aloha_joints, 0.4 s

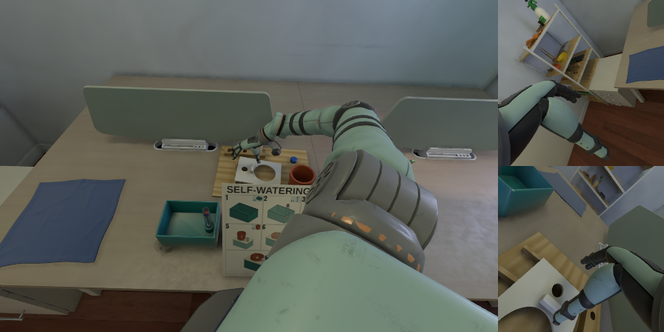R joints 17 74 -48 62 -43 40 84, 401 -546 847, 7 4 -100, 87 48 8, 81, tips 13 -10 104, 18 88 104, 3 89 105. L joints -20 116 58 94 139 -102 53, 385 409 1393, 0 0 -100, -100 0 0, 81, tips 13 10 103, 18 -89 104, 3 -90 105. Torso joints 354. Base. Head -54 48. Camera 55 -64 1482, 38 -54 -75, -81 -59 3
[-0.345, 2.023, 1.009, 1.649, 2.424, -1.782, 0.932, 1.00, 0.013, 0.010, 0.103, 0.018, -0.089, 0.104, 0.003, -0.090, 0.105, 0.298, 1.298, -0.846, 1.078, -0.748, 0.700, 1.464, 1.00, 0.013, -0.010, 0.104, 0.018, 0.088, 0.104, 0.003, 0.089, 0.105, 0.354, 0.000, 0.000, 0.000, -0.937, 0.831]

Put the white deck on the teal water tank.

[-0.345, 2.023, 1.009, 1.649, 2.424, -1.782, 0.932, 1.00, 0.013, 0.010, 0.103, 0.018, -0.089, 0.104, 0.003, -0.090, 0.105, 0.327, 1.148, -0.846, 0.876, -0.758, 0.760, 1.333, 1.00, 0.013, -0.009, 0.104, 0.018, 0.088, 0.105, 0.003, 0.089, 0.105, 0.354, 0.000, 0.000, 0.000, -0.934, 0.831]
